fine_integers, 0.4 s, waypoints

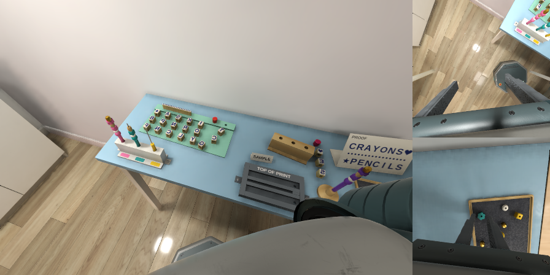R -41 -933 53, 0 0 -100, -65 76 0, 32. L 423 456 390, 0 0 -100, 0 -100 0, 128. Base. Camera 121 -27 644, 57 -21 -80, -35 -94 0
-4109,-93327,5330,-10907,29441,7,3179,42340,45552,39004,-31402,-20,22,12800,0,0,0

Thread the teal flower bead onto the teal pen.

-3876,-93163,2821,-10905,29439,8,3179,42348,45559,39008,-31414,-13,12,12800,-3,-6,-4
